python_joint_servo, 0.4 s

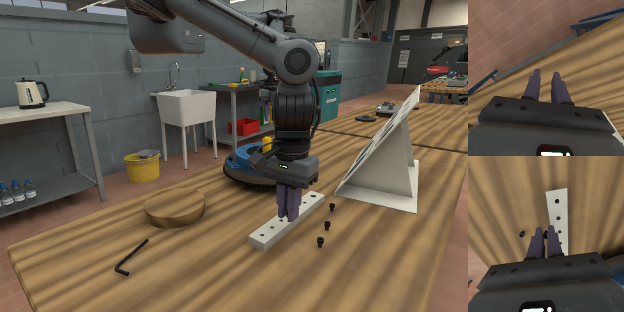R joints 77 61 -109 65 -60 6 35, 475 -552 923, 0 -1 -100, -89 47 -1, 11. L joints 89 28 -116 115 -66 -11 107, 366 122 977, -1 0 -100, 92 38 -1, 25. Torso joints 558. Base. Camera 484 -1049 1218, -22 92 -33, 97 23 -2
right.servo_j([1.347, 1.062, -1.904, 1.142, -1.039, 0.105, 0.613])
right.gripper.move(0.011)
left.servo_j([1.552, 0.491, -2.023, 2.010, -1.154, -0.201, 1.869])
left.gripper.move(0.025)
torso.move(0.558)
base.move(0.000, 0.000, 0.000)

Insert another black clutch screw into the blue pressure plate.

right.servo_j([1.448, 1.245, -1.879, 1.653, -1.152, -0.071, 0.894])
right.gripper.move(0.000)
left.servo_j([1.550, 0.490, -2.024, 2.008, -1.153, -0.202, 1.868])
torso.move(0.559)
